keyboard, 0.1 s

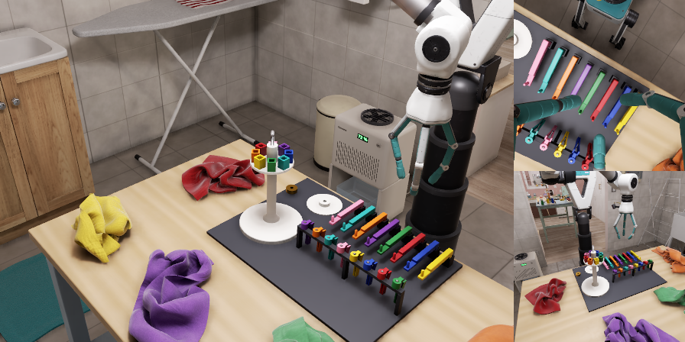R 323 613 922, 0 100 0, 66 0 -75, 56, tips 0 -32 200, 31 18 200, -31 18 200. Base. Camera 803, 0 54 84, 100 0 0

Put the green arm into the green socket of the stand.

> f9 w1 x11 thumb 0 2 0 index 2 1 0 middle -2 1 0
